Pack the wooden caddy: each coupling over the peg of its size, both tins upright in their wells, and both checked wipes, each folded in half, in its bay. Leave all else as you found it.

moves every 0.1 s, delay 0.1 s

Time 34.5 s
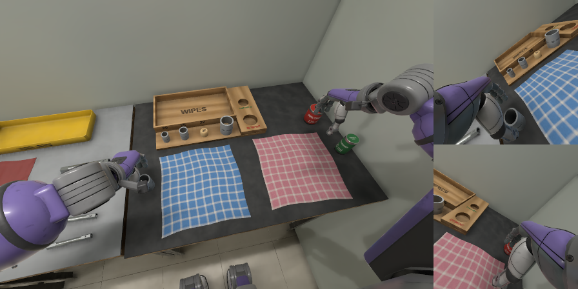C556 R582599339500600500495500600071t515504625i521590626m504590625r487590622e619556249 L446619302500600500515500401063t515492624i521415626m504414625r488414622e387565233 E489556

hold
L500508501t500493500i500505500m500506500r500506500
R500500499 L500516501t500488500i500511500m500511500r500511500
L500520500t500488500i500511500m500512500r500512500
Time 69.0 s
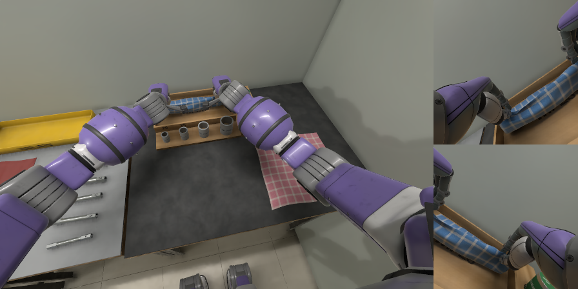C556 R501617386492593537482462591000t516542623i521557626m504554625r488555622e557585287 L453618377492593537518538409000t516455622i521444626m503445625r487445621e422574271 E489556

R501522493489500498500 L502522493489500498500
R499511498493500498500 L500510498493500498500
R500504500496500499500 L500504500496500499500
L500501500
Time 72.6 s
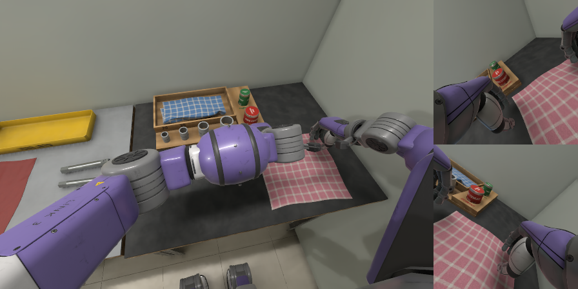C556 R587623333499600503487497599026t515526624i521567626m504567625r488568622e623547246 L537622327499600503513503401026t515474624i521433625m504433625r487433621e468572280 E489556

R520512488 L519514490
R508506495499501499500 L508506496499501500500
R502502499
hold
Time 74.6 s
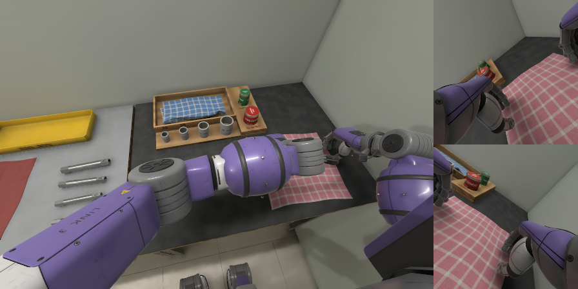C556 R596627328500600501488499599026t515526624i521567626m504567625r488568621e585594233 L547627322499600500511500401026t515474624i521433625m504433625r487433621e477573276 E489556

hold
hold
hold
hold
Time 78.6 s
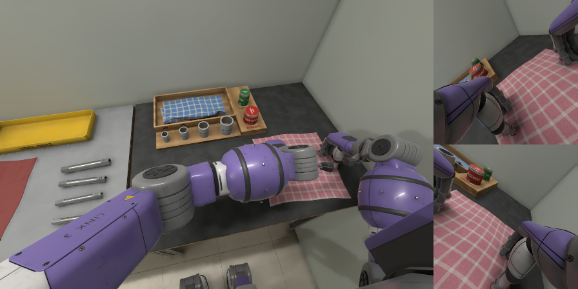C556 R595634329500600501488499599044t515495624i521554626m504554625r487555622e577598236 L549633322501600500507500400026t512486626i521445625m504445625r487445621e478575275 E489556

hold
Lt502492497
hold
L498504501500499501500
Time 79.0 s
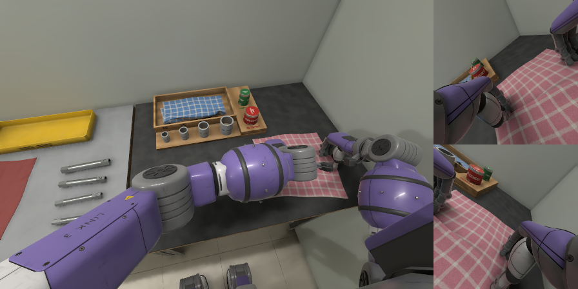C556 R595634328500600501489499599044t515495624i521553625m504553625r487555622e577598236 L548634322501600501507501400000t514456621i521448624m504447624r487445621e478575274 E489556

Lt502495498
hold
Rt500511500
Rt500526500
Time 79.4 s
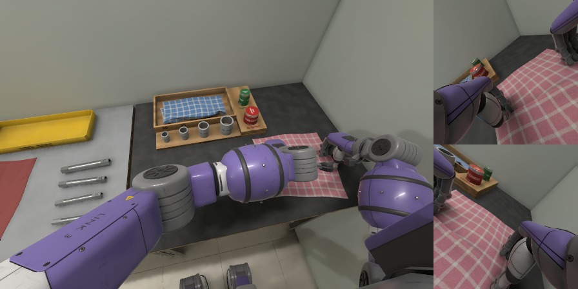C556 R595634328500600501489499599043t515495624i521553625m504554625r487555622e577598236 L548634322501600501507501400000t514456621i521448624m504447624r487445621e478575274 E489556

Rt499533501
Rt499529500
Rt500528499
Rt501531497
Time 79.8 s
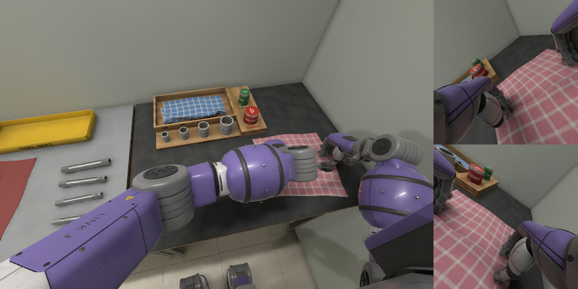C556 R595633328500600499489501599027t514513627i521555626m504554625r487555622e577598236 L548634322501600501507501400000t514456621i521447625m504446624r487445621e478575275 E489556

Rt502532495
hold
R500506503502500501500t503533492
Rt504539486
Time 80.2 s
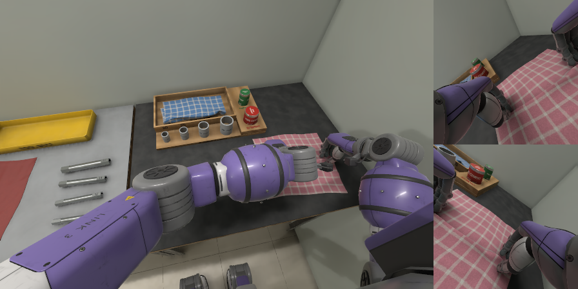C556 R596633328500600499489501599012t514528626i521555626m504554625r487555622e578598236 L548634322501600501507501400000t514455621i521447625m504446624r487445621e478575275 E489556

Rt505538482
Rt503521491
Rt503509497
Rt502505498
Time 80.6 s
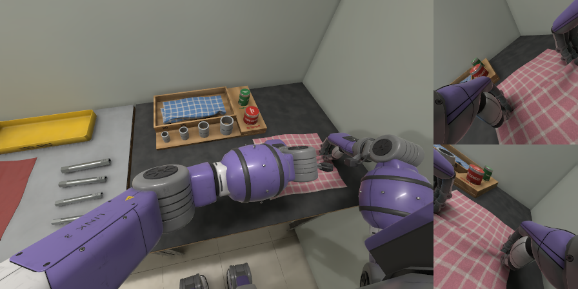C556 R596634328500600501489499599000t515543623i521556626m504556626r487555622e577598236 L548634322501600501507501400000t514456621i521447624m504446624r487445621e478575274 E489556

R499496502 L498495502
R499483501t502505499 L498482502
R500472501 L499471502e494490510
R500469500 L499469500
R500477500 L500477499
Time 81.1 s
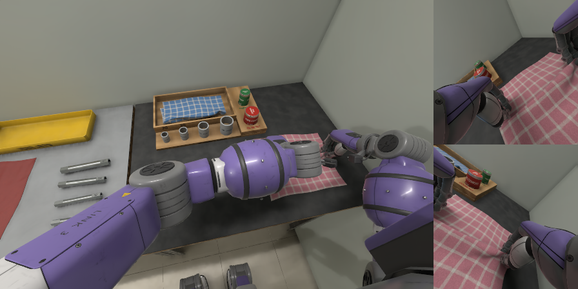C556 R595629328500600500489500599000t515543623i521557626m503555626r487555622e579597236 L548629322500600501508501400000t515454620i522445626m504445625r487445621e476574276 E489556

Re501500504
hold
hold
Lt502492498
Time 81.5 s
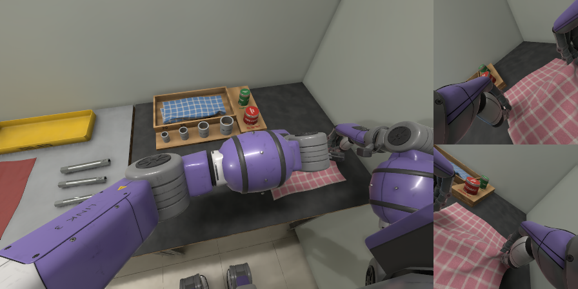C556 R595622328499600500489500599000t515544623i521557627m503556626r487555622e580597237 L548622322500600501508501400000t515454620i522444626m504445625r487445621e476572278 E489556

R500500500 Lt501513503
Lt501530505
Lt502537505
Lt500533502
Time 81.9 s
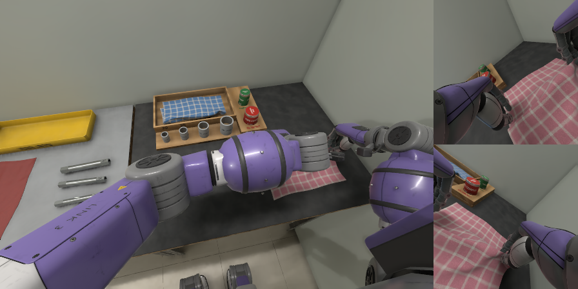C556 R595622328499600500489500599000t515544623i521557627m503556626r487555622e580597237 L548622322500600501508501400012t516472624i521445625m504445625r487445621e476572278 E489556

L500500500t500522500
Lt499516499
hold
hold
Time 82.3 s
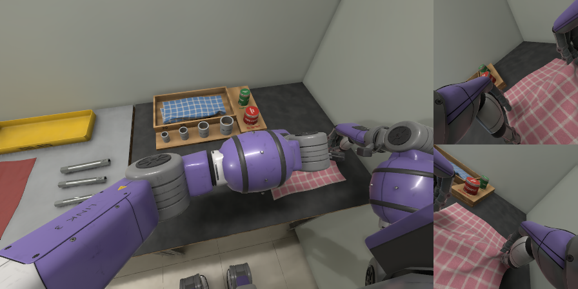C556 R595622328499600500489500599000t515544623i521557627m503556626r487555622e580597237 L548622322500600501508501400042t516502625i521445625m504445625r487445621e476572278 E489556

hold
L503505489497500500500
L505510477493500500500
L508516466490500499500
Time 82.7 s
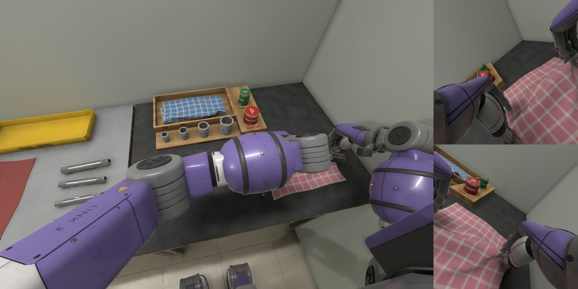C556 R595622328500600500489500599000t515544623i521557627m503556626r487555622e580597237 L549623319500600498508498400044t515505625i521445625m504445625r487445621e476572277 E489556

L508519465490500499500
L506524474493501500500e504509490
L502523489e503505494
L500517497499500500500
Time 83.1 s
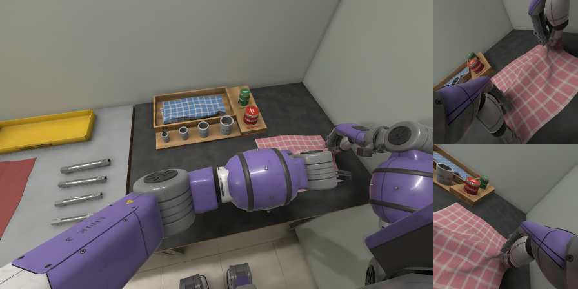C556 R595622328499600500489500599000t515544623i521557627m503556626r487555622e580597238 L551631307501599487507487401044t515505625i521445625m504445625r487445621e478577273 E489556

L500507498
L501502491
L502503482
L502503477
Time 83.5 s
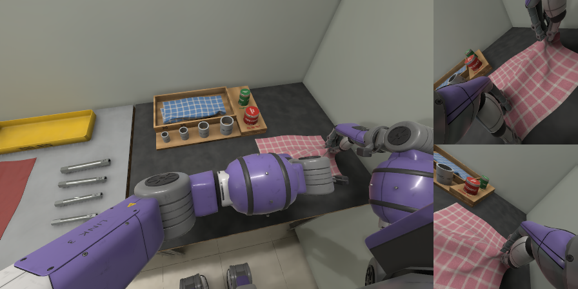C556 R595622328500600500489500599000t515544623i521557627m503556626r487555622e580597237 L551633306501599487507487401045t515505625i521444626m504445625r487445621e478578271 E489556

L501504477
L500504484
L500502491e501505494
L500494497e501504495
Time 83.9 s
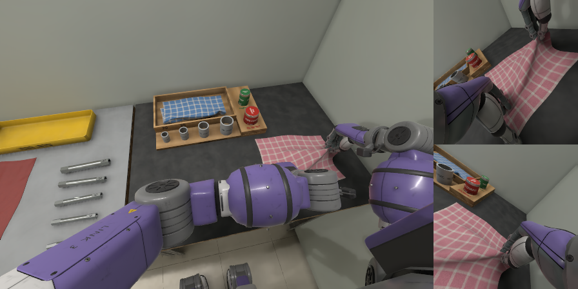C556 R595622328500600500489500599000t515544623i521557627m503556626r487555622e580597237 L552633299502599488507488401047t515505625i522441626m504445625r487445621e478580269 E489556

L499485503499501501500e501500499
L499484519503503500500e499493507
L499491535506505500500e498488513
L498497544508506501500
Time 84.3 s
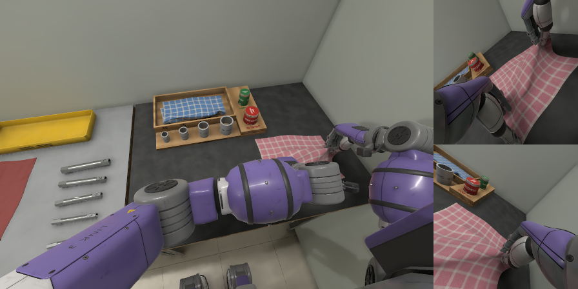C556 R595622328499600500489499599000t515544623i521557627m503556626r487555622e580597238 L552629301501599488506488401044t515505625i521445625m504445625r487445621e478580269 E489556

L499499543508506500500
L499499536507506500500
L499500527505504500500
L499500516
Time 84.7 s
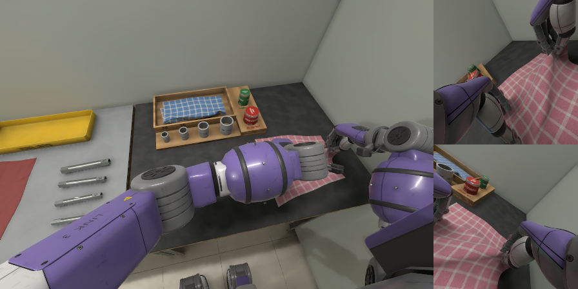C556 R595622328500600500489500599000t515544623i521557627m503556626r487555622e580597237 L551628320499600499496499400044t515505625i521445625m504445625r487445621e477576274 E489556

hold
hold
hold
hold
L500500500
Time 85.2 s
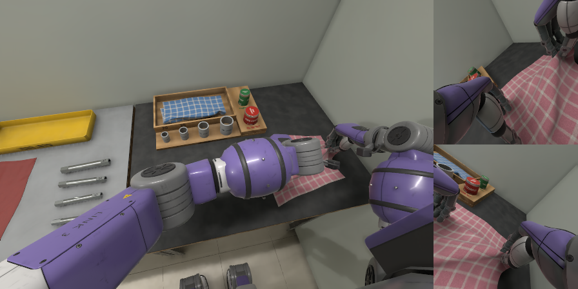C556 R595622328499600500489500599000t515544623i521557627m503556626r487555622e580597237 L551628322500600500496500400044t515505625i521445625m504445625r487445621e477575275 E489556

L500504502
L499511505501499499500
L498516505
L499517503
L500513501
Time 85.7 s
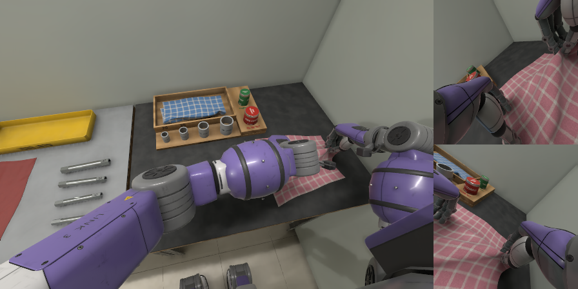C556 R595622328500600500489500599000t515544623i521557627m503556626r487555622e580597237 L551632324500600501497501400044t515505625i521445625m504445625r487445621e478575274 E489556

hold
L500506500
hold
hold
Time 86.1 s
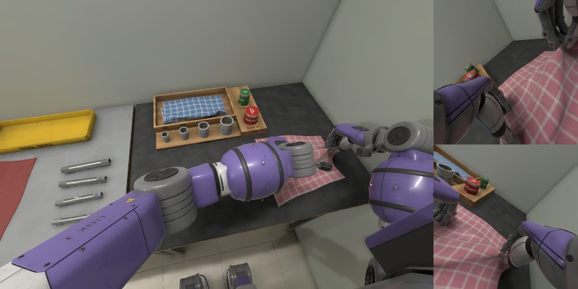C556 R595622328500600500489500599000t515544623i521557627m503556626r487555622e580597238 L551634325501600502497502400045t515506624i521447625m504446624r487445621e479576273 E489556

Lt500484500
Lt499473501
Lt499463501
Lt500467500
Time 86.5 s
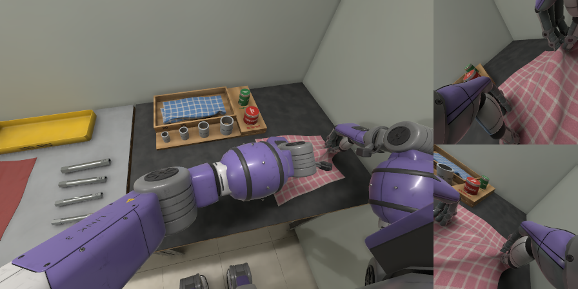C556 R595622328500600500489500599000t515544623i521557627m503556626r487555622e580597238 L551634325501600501497501400037t514498625i521446625m504446625r487445621e479576273 E489556

L499506501t502467498
Lt504465497
L497506504502499501500t505466496
Lt505464494
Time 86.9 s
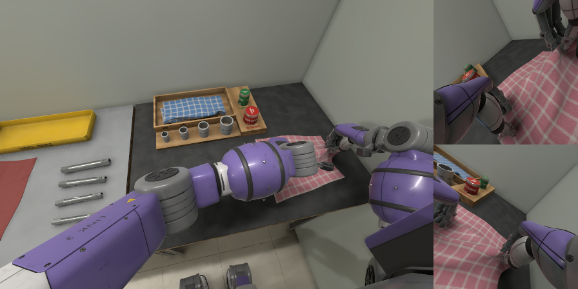C556 R595622328500600500489499599000t515544623i521557627m503556626r487555622e580597238 L552633324501600499496499400024t511485627i521445625m504445625r487445621e479576274 E489556

Lt506461489
Lt507461486
Lt508465482
Lt504482493
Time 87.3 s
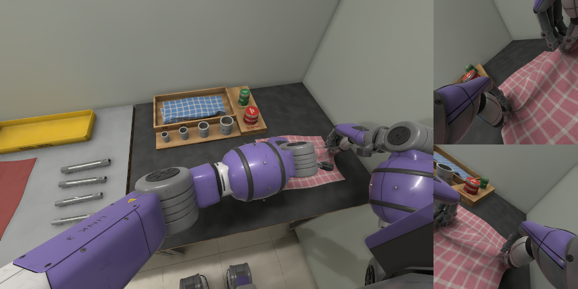C556 R595622328500600500489500599000t515544623i521557627m503556626r487555622e580597238 L551634324501600501497501400000t515459623i521445625m503445625r487445621e479576273 E489556

Lt502491497
Lt501495499
hold
L497495502t501494499e497497505
L497482501e494494508
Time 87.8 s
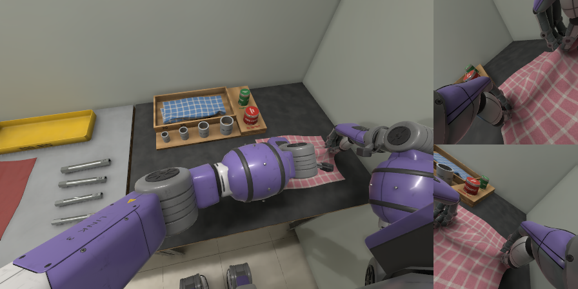C556 R595622328500600500489500599000t515544623i521557627m503556626r487555622e580597238 L551634324501600502497502400000t516459623i522444626m503445625r487445621e479576273 E489556

L499471501e494492509
L500468500e496491508
L500479500
hold
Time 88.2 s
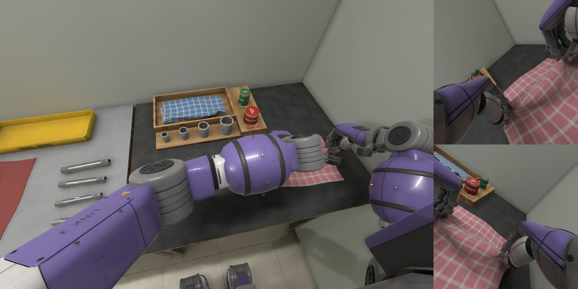C556 R595622328499600500489500599000t515544623i521557627m503556626r487555622e580597238 L551624324500600502497502400000t516457623i522443626m503444625r487445621e477573276 E489556

hold
L500500500
hold
R498494503501499500500 L496494501501499500500
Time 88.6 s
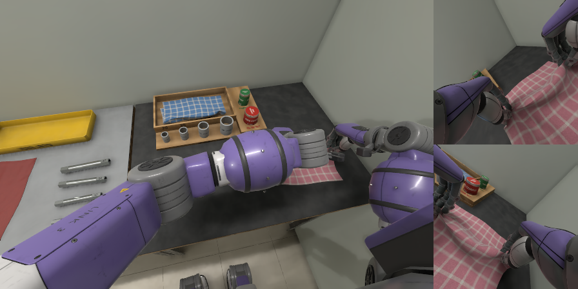C556 R595622328499600500489500599000t515544623i521557627m503556626r487555622e580597237 L551622324500600502497502400000t516457623i522443626m503444625r487445621e477572277 E489556

R493483509504497500500 L489484504504496500500
R486471517506495501500 L481472509506494500500e484491513
R479463522508494501500 L476463511508492500500e480483519
R472460524509494502500 L471460514509492501500e477483518
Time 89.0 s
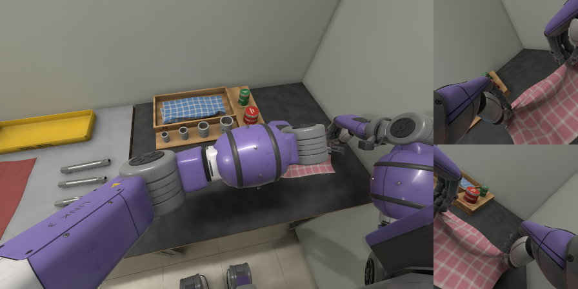C556 R591614333499600506484494599000t515544623i521557627m503556626r487555622e581597240 L545614327500600508503508400000t516457623i522443626m503444625r487445621e473571279 E489556

R465462523509496502500 L467462515508493501500e474481518
R461466520508497502500 L462466515507495501500e467479518
R457469519507499501500 L457470516507497501500e462481514
R455474517506500501500 L455474516506498501500e461492506
